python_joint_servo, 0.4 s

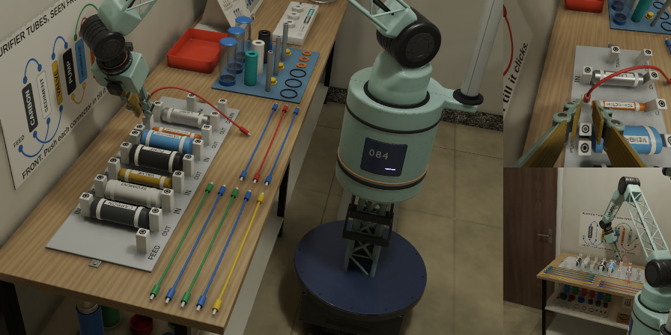R joints 59 48 93 -26 61 143, 306 -702 105, -48 5 -87, 8 100 2, 24. Torso joints 155. Base. Camera 1765 -29 1075, -79 -18 -59, -26 96 5
arm.servo_j([1.022, 0.833, 1.625, -0.458, 1.061, 2.501])
arm.gripper.move(0.024)
torso.move(0.155)
base.move(0.000, 0.000, 0.000)

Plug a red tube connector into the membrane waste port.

arm.servo_j([1.017, 0.777, 1.674, -0.347, 1.069, 2.092])
